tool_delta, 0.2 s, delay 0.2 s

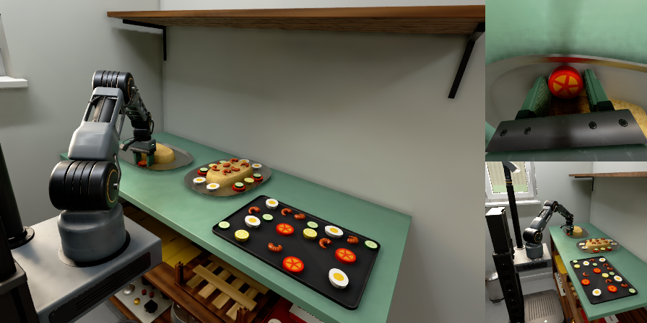R -396 477 1091, 0 100 0, -96 1 29, 51. Base. Camera 495, 3 38 93, 100 -8 0

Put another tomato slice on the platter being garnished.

R500500500500500500512
